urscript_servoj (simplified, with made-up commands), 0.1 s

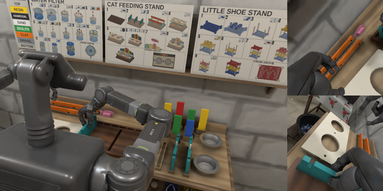R joints 91 6 -83 79 93 -59 -16, 482 148 867, -1 0 -100, 8 100 0, 7, tips 15 32 125, 23 53 126, 6 55 125, -10 43 56, -22 42 51. L joints 90 76 -65 104 85 -70 10, 511 379 957, 1 0 -100, -96 29 -1, 40, tips 15 -19 124, 24 -75 125, 6 -74 125, -10 -41 66, -22 -39 59. Torso joints 200. Base. Camera -284 -342 1510, 86 22 -47, 26 -96 3
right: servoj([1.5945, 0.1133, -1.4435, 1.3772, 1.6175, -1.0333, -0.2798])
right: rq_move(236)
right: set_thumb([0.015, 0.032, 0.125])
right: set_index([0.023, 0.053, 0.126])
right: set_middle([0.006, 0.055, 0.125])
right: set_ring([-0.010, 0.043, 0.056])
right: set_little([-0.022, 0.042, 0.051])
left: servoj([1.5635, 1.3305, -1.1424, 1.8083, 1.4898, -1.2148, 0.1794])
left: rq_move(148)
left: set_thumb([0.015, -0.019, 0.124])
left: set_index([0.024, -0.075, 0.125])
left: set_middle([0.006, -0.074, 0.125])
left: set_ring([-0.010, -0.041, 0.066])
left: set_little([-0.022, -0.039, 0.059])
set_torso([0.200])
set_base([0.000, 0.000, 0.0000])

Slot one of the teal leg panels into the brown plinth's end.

right: servoj([1.5960, 0.1136, -1.4427, 1.3778, 1.6175, -1.0344, -0.2786])
right: rq_move(230)
right: set_thumb([0.015, 0.031, 0.125])
right: set_index([0.023, 0.055, 0.126])
right: set_middle([0.006, 0.057, 0.125])
right: set_ring([-0.011, 0.042, 0.056])
left: set_index([0.024, -0.074, 0.126])
left: set_little([-0.021, -0.040, 0.060])
set_base([0.000, 0.000, -0.0002])
